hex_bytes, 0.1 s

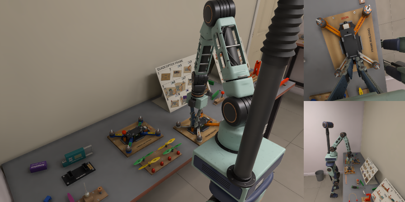R 227 767 999, 0 100 0, 67 0 -74, 12. Base. Camera 833, -1 53 85, 100 1 0

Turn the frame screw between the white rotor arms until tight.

8008057FE7FF8017E7D69800800800
